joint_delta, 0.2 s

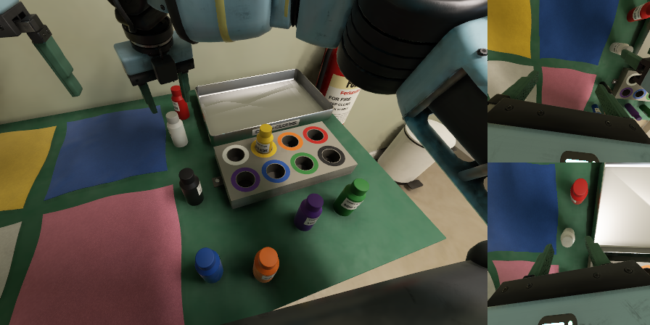R joints 141 -4 -101 56 -75 82 -142, 617 58 125, 15 6 -99, 35 -94 0, 61. L joints 136 38 -73 89 100 -115 55, 537 227 221, 0 0 -100, 0 -100 0, 110. Torso joints 296. Base. Head -12 52. Camera 221 -16 389, 60 -13 -79, -21 -98 0

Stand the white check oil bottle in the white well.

R494499497501495493502500 B500500500
